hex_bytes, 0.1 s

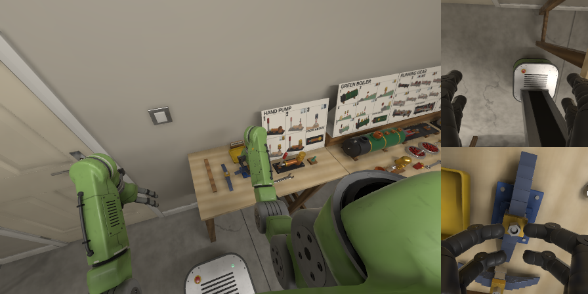R 145 726 454, 0 100 0, 52 0 -86, 20, tips 19 -18 130, 18 18 130, -18 17 130, -18 -18 131. L -321 603 210, 0 100 0, 95 0 30, 126, tips 18 74 147, 18 -74 147, -18 -74 147, -18 74 147. Base. Camera 775, 0 77 64, 100 0 0

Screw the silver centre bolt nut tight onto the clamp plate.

8058318058007FD573D82800800800800800800800800800800800800800800800800800800000800800800800800800800800800800800800800800800
